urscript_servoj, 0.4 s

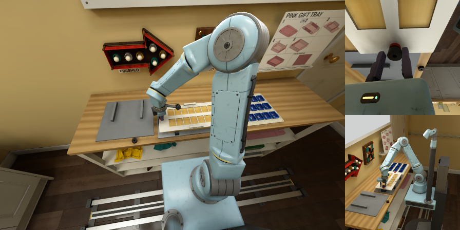R joints 7 25 45 127 -41 46 -54, 394 184 78, 0 -1 -100, -98 -19 0, 38. Torso joints 495. Base. Camera 13 175 614, 59 -8 -80, -13 -99 0
servoj([0.1266, 0.4389, 0.7885, 2.2099, -0.7227, 0.8005, -0.9474])
rq_move(120)
set_torso([0.495])
set_base([0.000, 0.000, 0.0000])

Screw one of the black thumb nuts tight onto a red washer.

servoj([0.2932, 0.5154, 0.9761, 2.2087, -0.8897, 0.8637, -1.7483])
